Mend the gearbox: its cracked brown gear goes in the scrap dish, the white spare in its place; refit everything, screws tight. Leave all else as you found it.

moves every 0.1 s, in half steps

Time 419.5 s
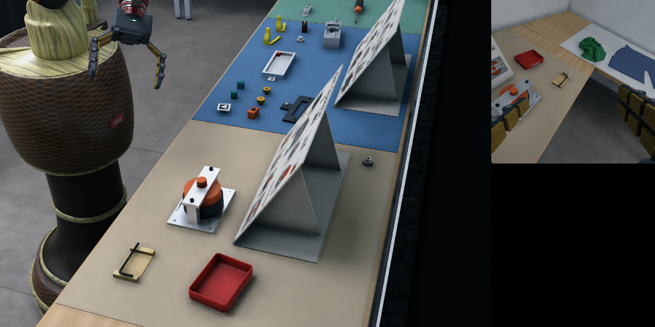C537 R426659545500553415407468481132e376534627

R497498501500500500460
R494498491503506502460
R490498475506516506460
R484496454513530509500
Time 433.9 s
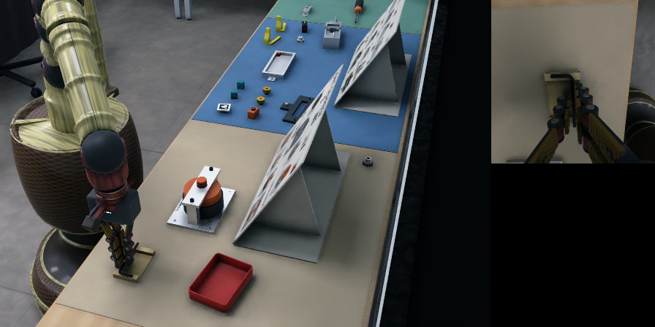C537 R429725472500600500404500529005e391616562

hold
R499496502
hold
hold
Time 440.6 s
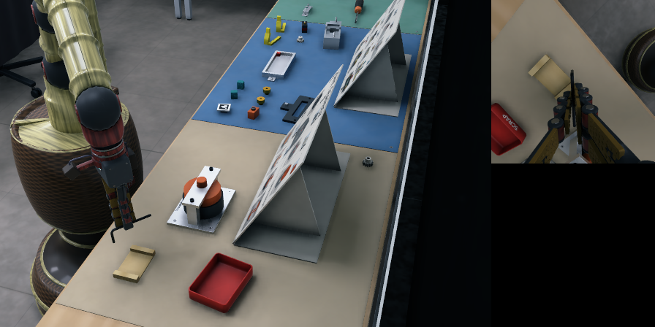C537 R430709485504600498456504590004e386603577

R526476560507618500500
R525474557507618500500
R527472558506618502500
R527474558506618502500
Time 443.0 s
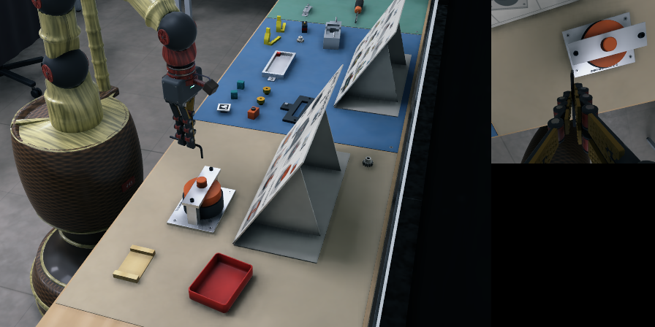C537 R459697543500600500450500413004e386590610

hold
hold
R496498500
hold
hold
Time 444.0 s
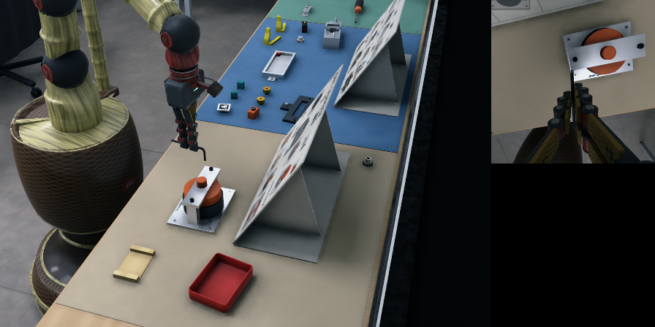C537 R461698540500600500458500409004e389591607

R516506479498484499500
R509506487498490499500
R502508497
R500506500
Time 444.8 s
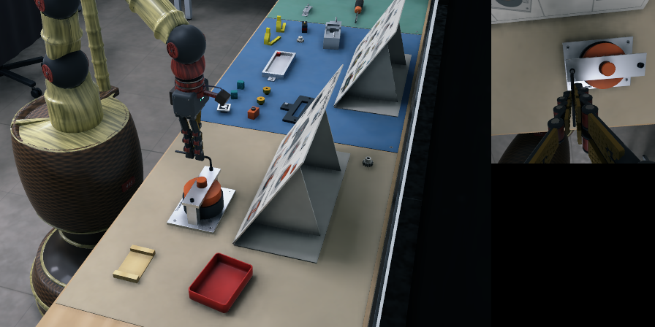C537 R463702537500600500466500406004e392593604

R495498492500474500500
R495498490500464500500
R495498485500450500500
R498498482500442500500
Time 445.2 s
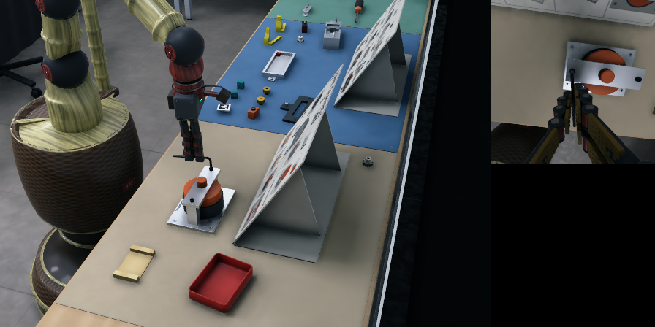C537 R463702535500600500487500401004e392594603

R499498487500460500500
R498498496497484501500
hold
hold
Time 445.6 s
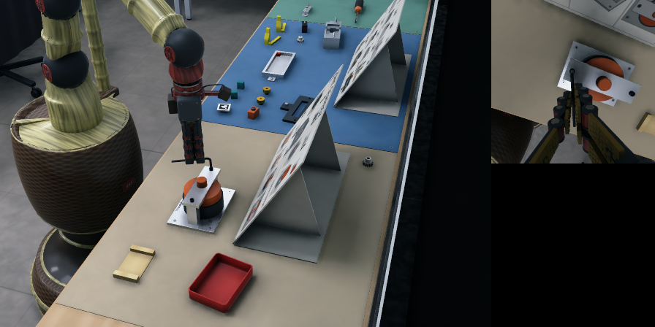C537 R463702532500600500511500401004e393594602

R499500497500490500500
R500502493502476501500
R500502488500464500500
R501502487500458500500
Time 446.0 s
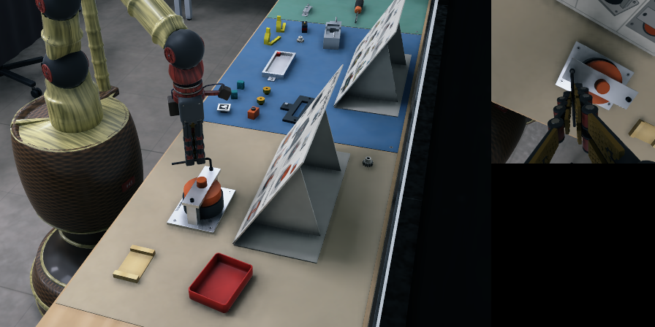C537 R463702531501600500525500403004e394595601

R503502488500454500500
R506500487499452502500
R506500487497452501500
R508500488498452499500
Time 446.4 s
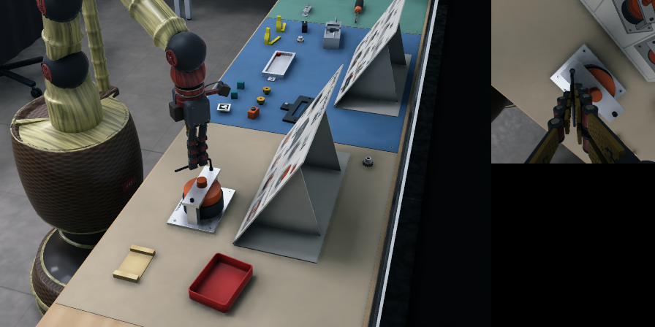C537 R464702528500600500555500417004e395596599

R508500488500452500500
R509500489500452500500
R511500490498452499500
R512500493498452499500
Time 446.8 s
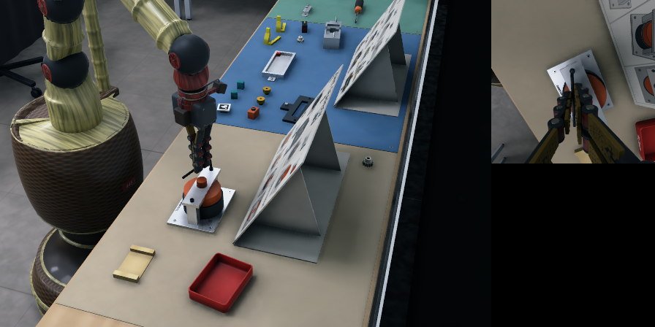C537 R466702526500600501580500440004e397597597

R512500493497452501500
R510500495497456501500
R507500497498472499500
hold
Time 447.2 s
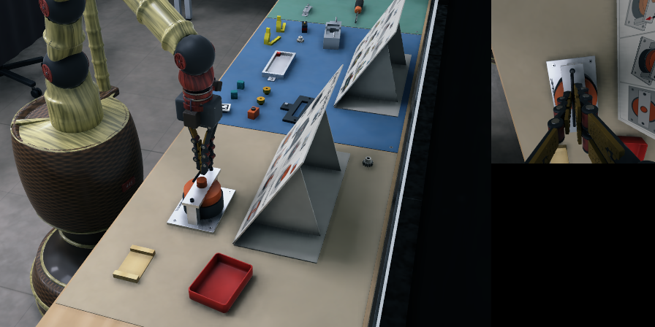C537 R469702525500600500594500465004e399598596

hold
hold
R494500501500516500500
R491498503499528502500
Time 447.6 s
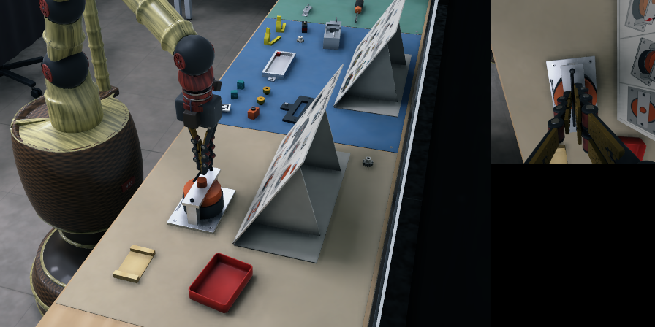C537 R469702525500600501593500462004e398598596

R492490505499524502500
R495478504497512501500
R498468503500512500500
R495464508500524500500
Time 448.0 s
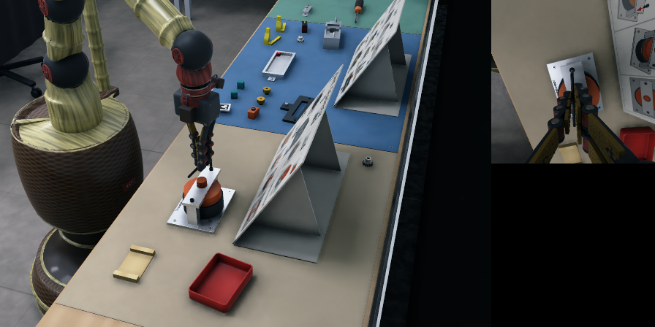C537 R468699525500600500587500450004e397597597

R490476520500554500500
R484488532500582500500
R481496540500600500500
R480496542500606500500
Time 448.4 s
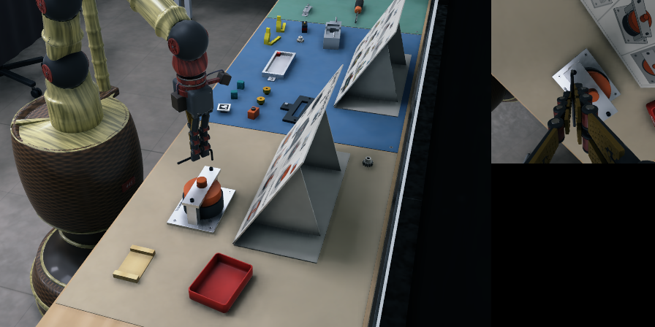C537 R466696530500600500559500419004e393594602

R478498541500606500500
R478500541500604500500
R482500536502594501500
R485500531502580501500
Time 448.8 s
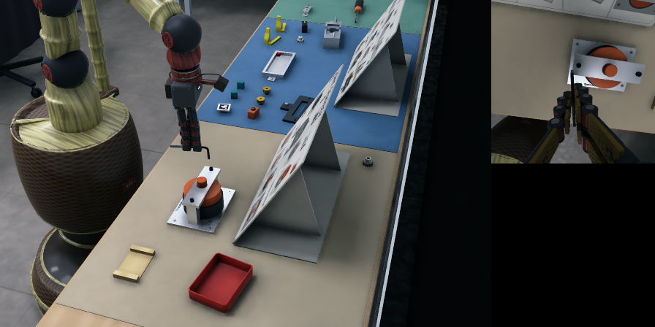C537 R461697539500600499481500402004e389592607

R489500521502560501500
R492500516500542500500
R495498508500522500500
hold
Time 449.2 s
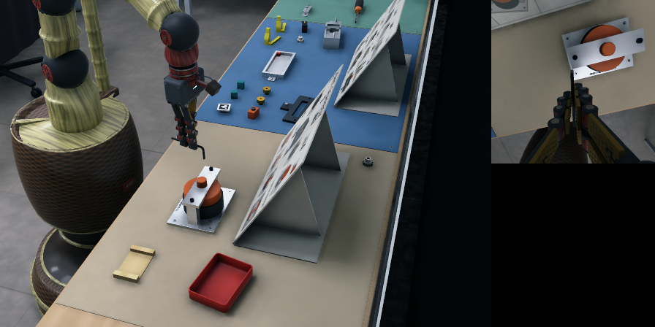C537 R460697542500600500451500413004e387591609

hold
Re506492494
hold
hold
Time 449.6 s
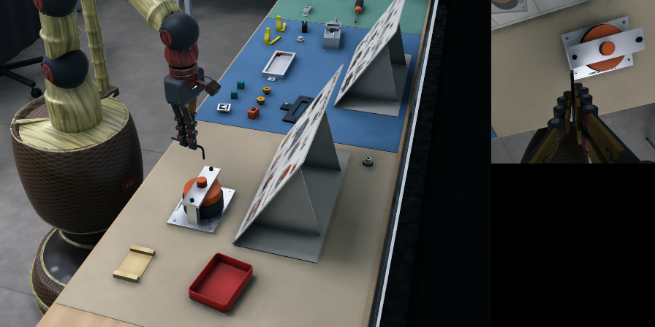C537 R460697542500600500451500413004e387590609

hold
R504500498
R510502492
R514506485
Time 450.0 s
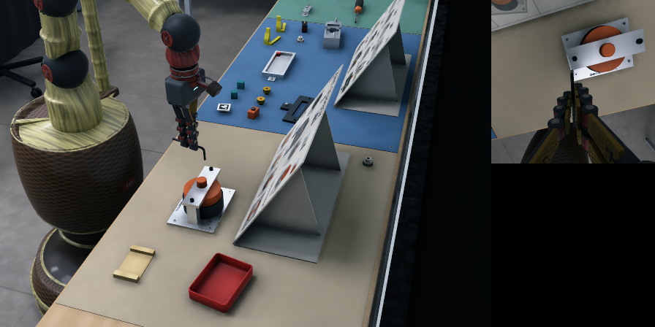C537 R461698541500600500451500413004e389591608

R516508482
R513510487
R506510494
R500506500
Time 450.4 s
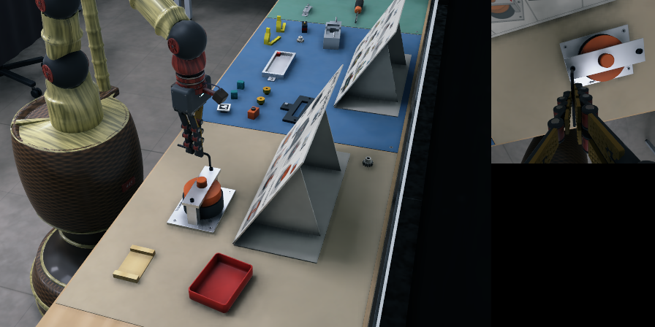C537 R464700538500600500451500413004e392592605

R497506501
R497506501
R497508501500498500500
R496508495500480500500
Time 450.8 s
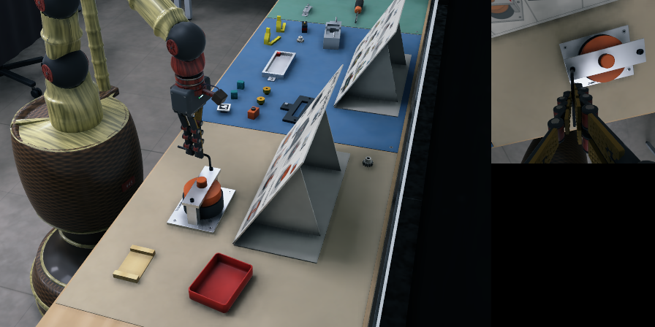C537 R464701539501600499451500413004e392592605

R493508488500460500500
R494506484502450501500
R494506484501448503500
R495506482499446502500
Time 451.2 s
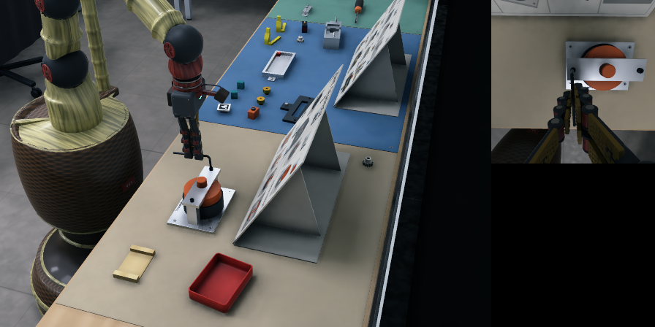C537 R463701536501600500480500402004e392593604

R496506483499446502500
R498506484500448500500
R500504486500448500500
R500504486499446502500
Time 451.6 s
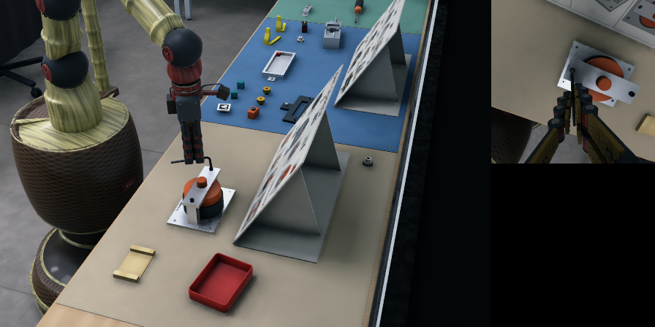C537 R463702532501600500517500401004e393594602

R501502487499446502500
R503502488499448502500
R505502489500450500500
R503498492500468500500
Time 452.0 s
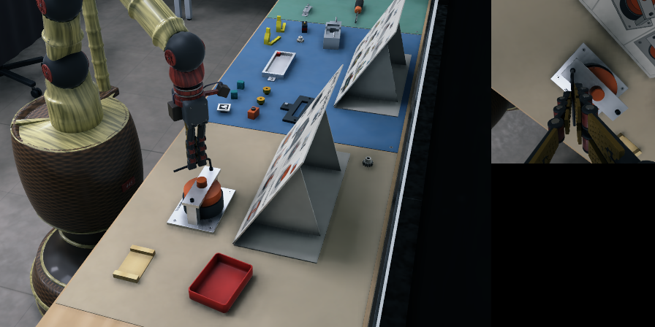C537 R464702529500600500548500412004e394595599

R500496500500486500500
hold
R498496503
R500498500500492500500
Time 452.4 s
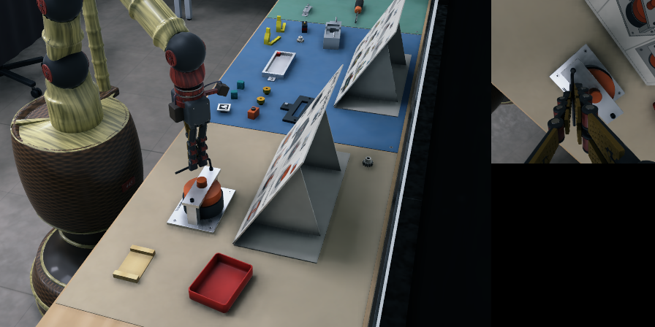C537 R464702528500600500556499417004e395595599

R508498491500452500500
R521496483500408500500
R531498482503384499500
R536498488501378498500
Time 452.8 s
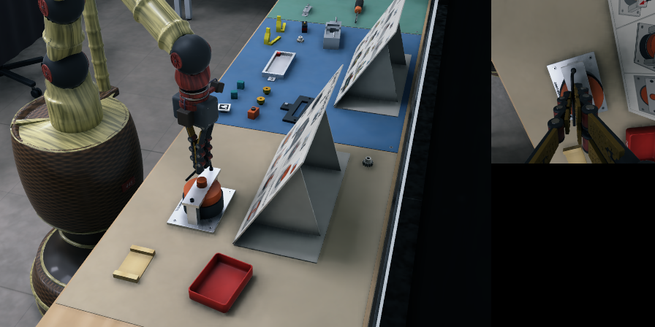C537 R467702526500600500585500448004e398598596

R537498498501378498500
R536496507498378499500
R535496516501378498500
R532498523501378498500
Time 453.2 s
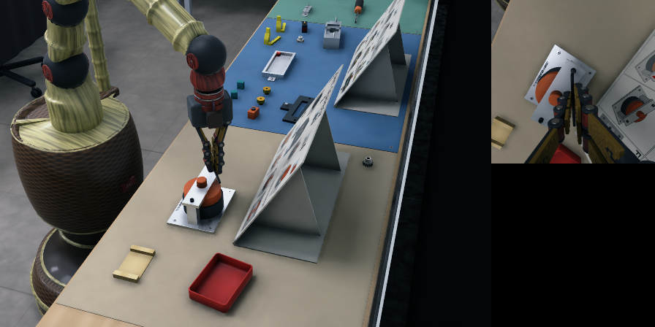C537 R476702525500600499591500541004e402600595

R526498529503378499500
R520498535502378501500
R513498539502378501500
R503498543502380501500
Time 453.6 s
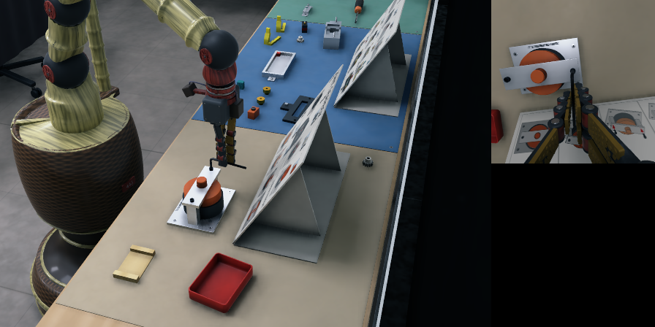C537 R481702531500600499528501596004e404600597

R494498542502380501500
R488500540502378501500
R479500536502378501500
R474500533502378501500
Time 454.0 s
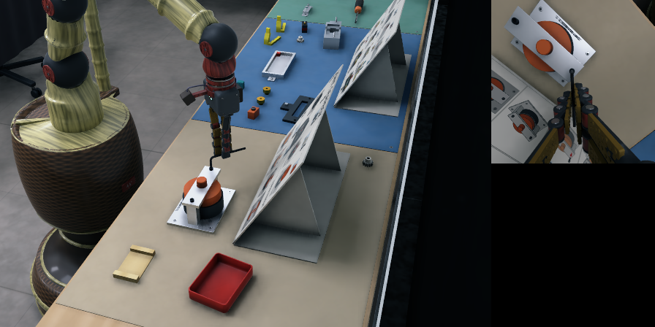C537 R480702539500600499445501584004e402597602

R466500526502380501500
R464500519502380501500
R459498512502380501500
R459498504502380501500
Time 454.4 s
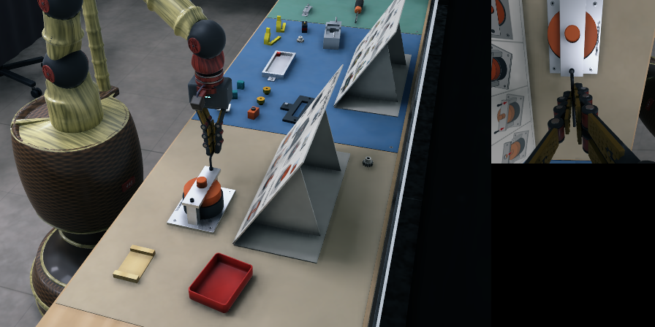C537 R473702543501600499401501513004e396595605

R460498496500380500500
R463498490499386502500
R476498494499426502500
R488498500501470503500
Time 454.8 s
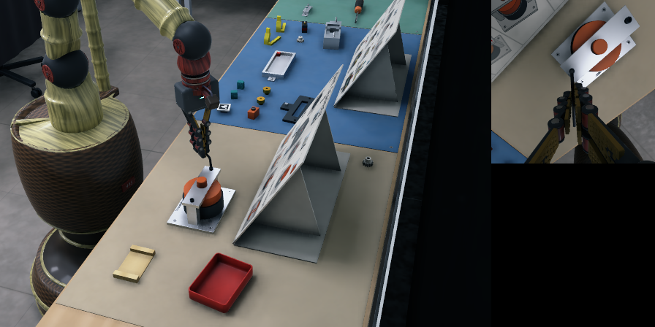C537 R467702541501600499418501443004e392593606

hold
hold
R503498507502518501500
R506494509502534501500
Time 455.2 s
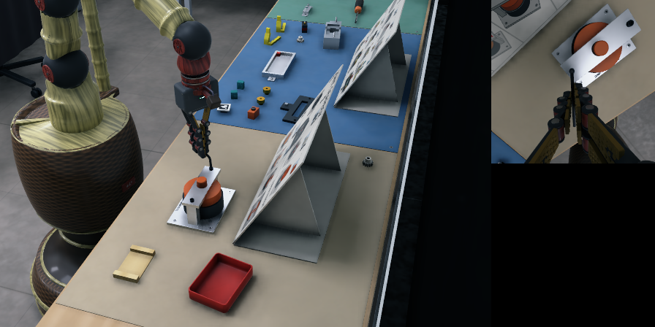C537 R467702541501600499417500444004e392593607

R506486509502528501500
R501478506502514501500
R496472502502520501500
R496472495500540500500
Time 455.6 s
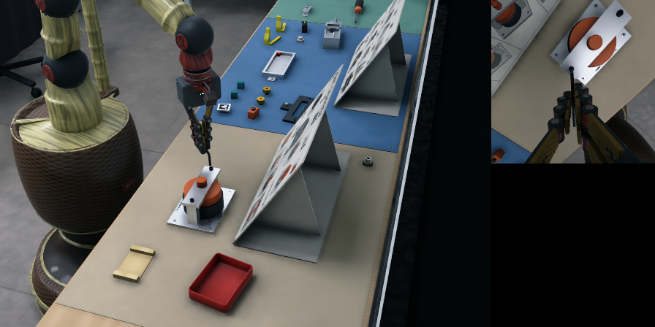C537 R467699542500600500409500458004e392593607

R494480487500574500500
R490488482500602500500
R487494480500618500500
R486494481499620502500
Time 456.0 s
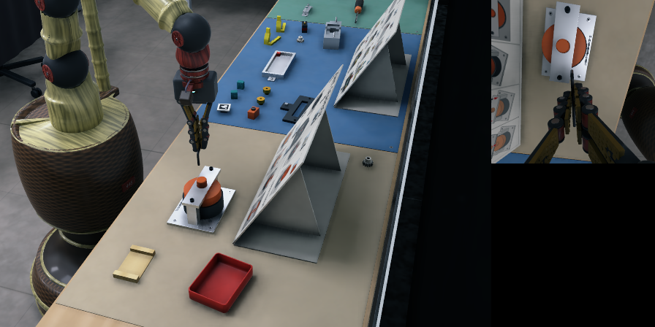C537 R466696539500600500402500522004e392593606

R486496481499622502500
R489496481499624502500
R489496481500624500500
R487496480500624500500
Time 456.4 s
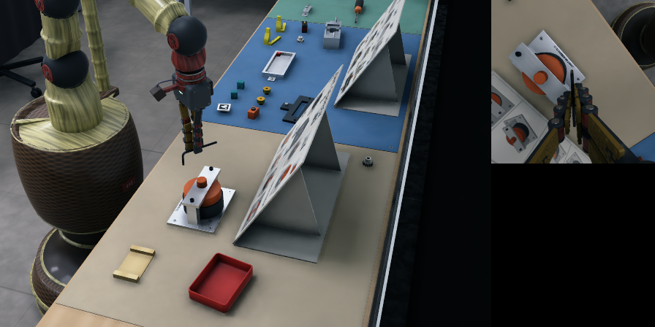C537 R464696535499600500445500583004e392593604

R486496481500624500500
R486498481500624500500
R488496482499622502500
R489496481499622502500
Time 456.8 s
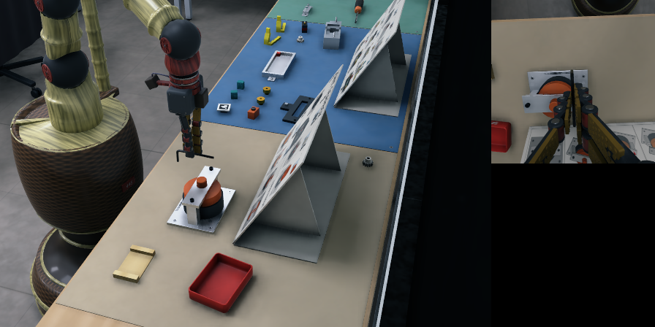C537 R461696531500600500529500596004e391594602

R489496481499624502500
R486498481500624500500
R486498481500624500500
R486496481500624500500
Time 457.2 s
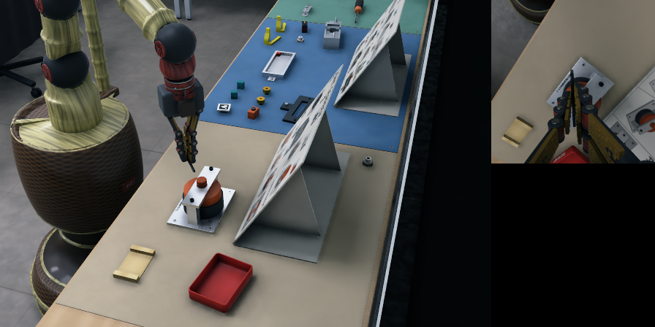C537 R459696526500600501596500528004e391594600

R488496482500624500500
R488496482499624502500
R489496481499624502500
R489496481497624501500
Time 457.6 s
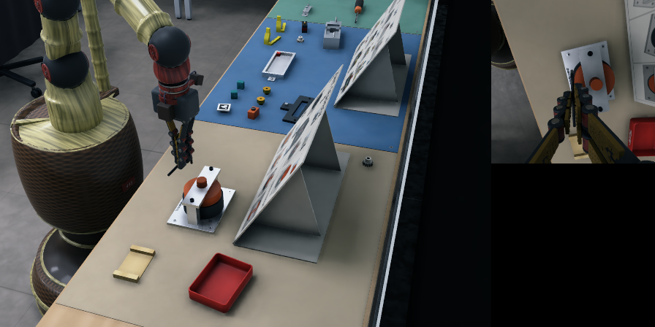C537 R456696522500600501583501444004e391595598

R489496481498624499500
R488496482500624500500
R486496481500622500500
R488498482499620502500
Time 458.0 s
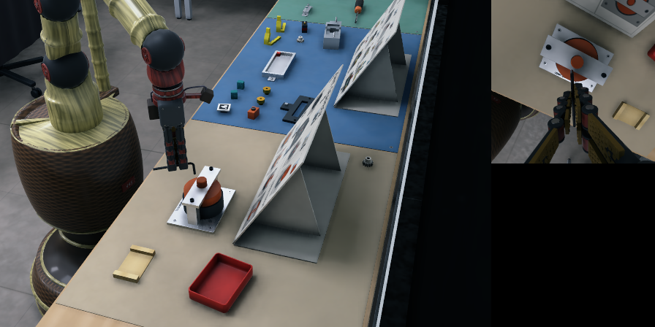C537 R454696518501600500510500400004e391596597

R490500486499608502500
R492500490499592502500
R493502493500570500500
R496500495498548499500
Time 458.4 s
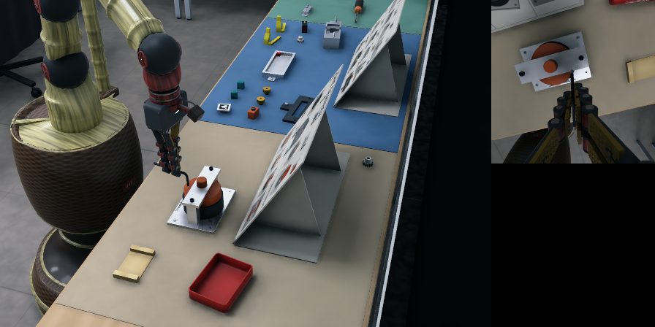C537 R452697515500600500446500416004e391596595

R498500499500526500500
Re507492493
hold
hold
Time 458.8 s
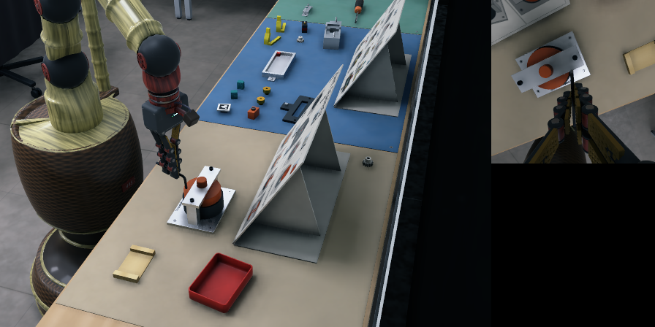C537 R452697515500600500437500422004e391596595

R500498493500488500500
R502500482500474500500
R506504473500462500500
R508504469498458499500
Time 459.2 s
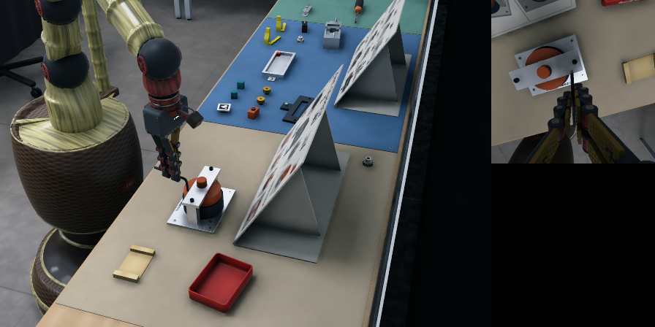C537 R453698511500600500450500413004e392598592

R506506476498466499500
R503506485498480499500
R499508497
R499506502498498499500
